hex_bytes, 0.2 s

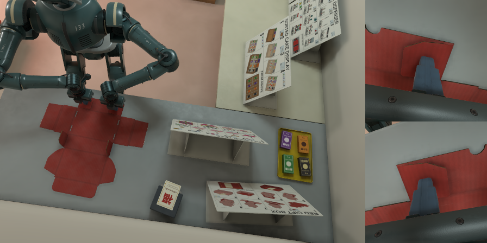R -408 1292 580, 0 100 -1, 98 0 -18, 0. L -250 1293 552, 0 100 0, 98 0 -19, 0. Base. Camera 1313, 7 93 35, 100 -8 0

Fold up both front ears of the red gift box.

8017F0799800800800FFF7F781076C800800800FFF800800800
